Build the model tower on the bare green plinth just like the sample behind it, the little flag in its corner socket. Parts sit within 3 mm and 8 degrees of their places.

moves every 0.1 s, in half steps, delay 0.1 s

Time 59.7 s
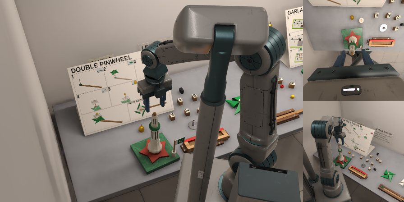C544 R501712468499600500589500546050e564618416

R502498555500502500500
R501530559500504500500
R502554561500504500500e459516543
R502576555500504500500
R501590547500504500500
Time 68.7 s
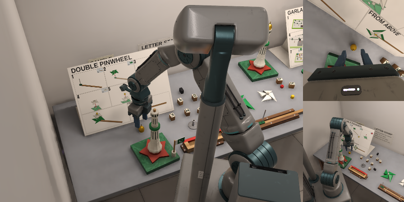C544 R487770494500600500554500584046e530645454

R501546502
R500536500
R499526498
R500514500
hold
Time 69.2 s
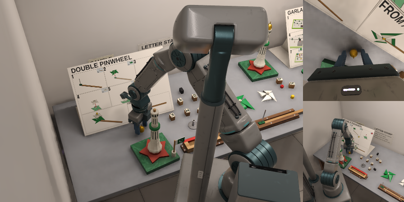C544 R487779494500600500554500584046e527650458

hold
R500500500
R500500500500500500460
R500500500500500500460
R500500500500500500460
R500500500500500500490
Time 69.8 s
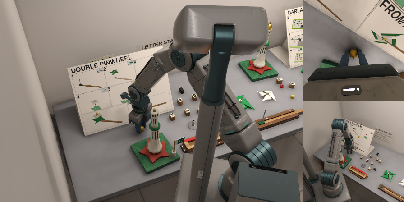C544 R487779494500600500554500584024e527650458

R502496499500500500490
R501478497500500500490
R499458498
R501434497
R503416497
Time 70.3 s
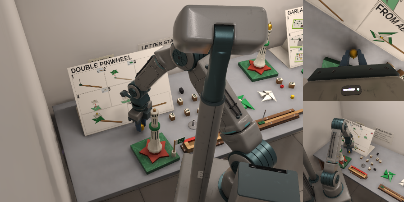C544 R487772494500600500554500584024e530645454

R505404492
R506400487e535452452
R507400485
R509402479
R512404474
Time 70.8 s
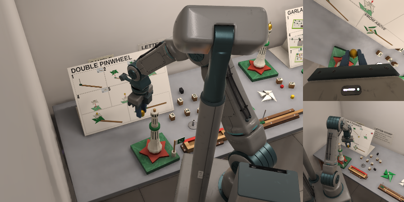C544 R488746491500600500554500584024e541632442

R514406469
R518408463
R520412458
R524416450498500501500
R526422443
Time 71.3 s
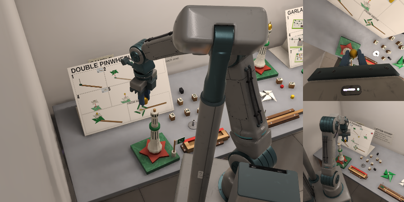C544 R492721481500600501554500584024e554622427

R530434437
R531446435
R529462440
R524478450
R513492472
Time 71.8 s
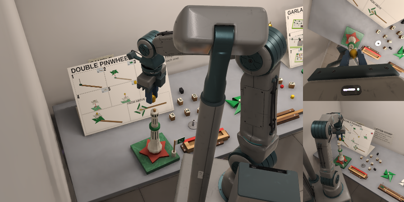C544 R500706465500600500554500584024e567618412

hold
hold
hold
R500512500
R497526499
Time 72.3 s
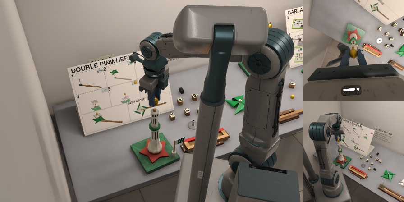C544 R501706462500600500554500584024e567617412

R497530499
R500526500
R500520500
R500516500
R500518500
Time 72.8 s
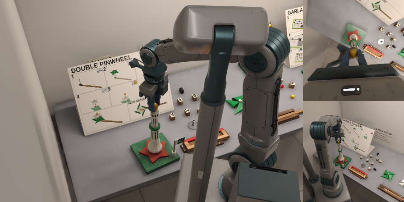C544 R501713462500600500554500584024e565618414

R502518499
R502512499
R500504500
hold
hold
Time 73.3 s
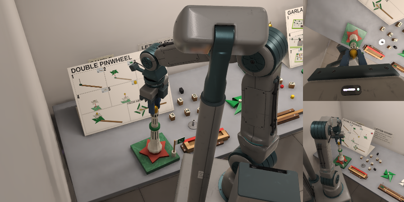C544 R501715462500600500554500584024e564618414

R500502500500500500540
R500502500500500500540
R500502500500500500540
R500500500500500500516
hold
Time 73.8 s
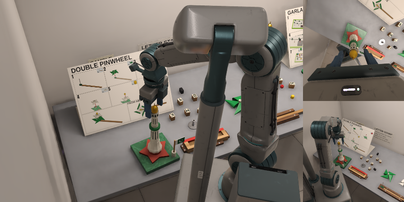C544 R501716462500600500554500584070e564618414

hold
R500498500
R500482500
R502462499
R511448494
R518442487
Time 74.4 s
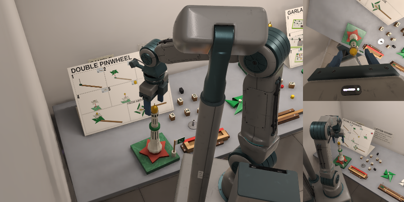C544 R501709462500600500554500584070e567617412

R528440477
R534442472
R537452473
R532468477
R518484487
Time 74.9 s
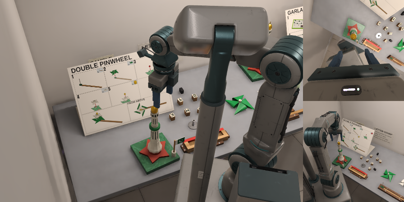C544 R510695455500600500554500584070e577617401

hold
R500500500
hold
hold
hold
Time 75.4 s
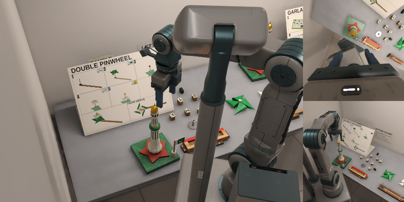C544 R510694455500600500554500584070e578617400

hold
hold
hold
hold
hold
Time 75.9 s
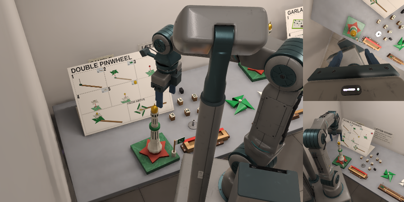C544 R510694455500600500554500584070e578617400

done
